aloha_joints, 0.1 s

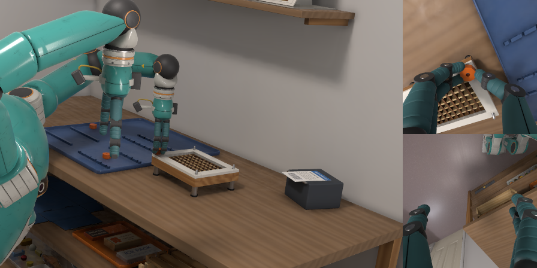R joints 67 143 2 108 -32 108 122, 292 -329 270, 0 0 -100, 0 100 0, 126, tips 0 -75 146, 12 74 147, -12 74 147. L joints 131 84 -76 110 -70 97 144, 480 245 82, 0 0 -100, 4 100 0, 15, tips 0 15 145, 12 -16 146, -12 -17 146. Torso joints 307. Base. Camera 177 -1576 637, 22 94 -26, 97 -20 11
[2.280, 1.469, -1.333, 1.920, -1.220, 1.700, 2.517, 0.12, 0.000, 0.015, 0.145, 0.012, -0.016, 0.146, -0.012, -0.017, 0.146, 1.172, 2.488, 0.034, 1.886, -0.550, 1.893, 2.127, 1.00, 0.000, -0.075, 0.146, 0.012, 0.074, 0.147, -0.012, 0.074, 0.147, 0.307, 0.000, 0.000, 0.000]

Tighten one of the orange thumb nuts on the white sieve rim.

[2.237, 1.461, -1.277, 1.916, -1.231, 1.721, 2.069, 0.00, 0.000, -0.010, 0.132, 0.012, 0.005, 0.137, -0.012, 0.004, 0.137, 1.173, 2.487, 0.033, 1.887, -0.550, 1.893, 2.127, 1.00, 0.000, -0.075, 0.146, 0.012, 0.074, 0.147, -0.012, 0.074, 0.147, 0.307, 0.000, 0.000, 0.000]
